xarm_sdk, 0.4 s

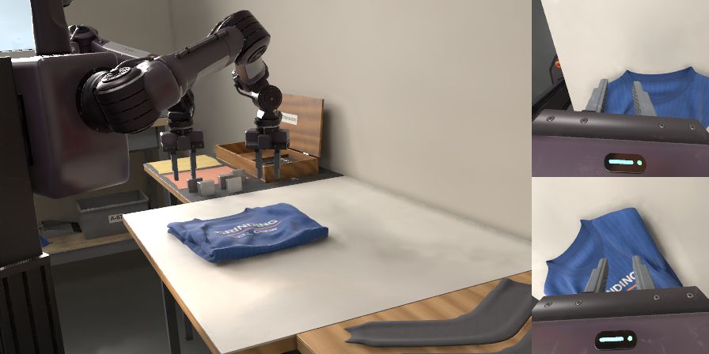R 589 -49 943, -1 7 -100, 53 -85 -6, 36. L 443 128 952, -1 3 -100, 87 -49 -2, 36. Base. Camera -539 -1205 1307, 68 70 -22, 70 -71 -8
right.set_servo_cartesian([589.3, -49.0, 942.7, -176.5, -1.6, 31.6])
right.set_gripper_position(277)
left.set_servo_cartesian([442.6, 127.8, 952.1, -178.6, -1.1, 60.4])
left.set_gripper_position(279)
base.move(0.0, 0.0, 0.0)

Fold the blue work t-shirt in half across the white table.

right.set_servo_cartesian([598.9, -17.8, 926.3, -178.3, -1.1, 39.8])
left.set_servo_cartesian([429.7, 113.2, 931.8, -179.3, -0.5, 72.4])
